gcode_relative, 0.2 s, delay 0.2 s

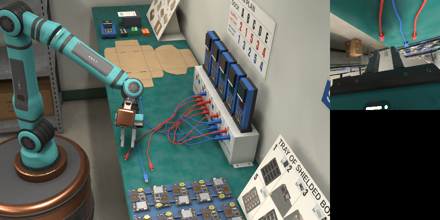R 455 -412 58, -20 -72 -67, 97 -26 0, 29. Base. Camera 306 -1656 1098, 19 80 -57, 98 -21 3

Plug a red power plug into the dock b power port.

G91 G1 X-0.9 Y-1.3 Z-14.4 A-0.2 B-0.1 C-0.3 S28.7
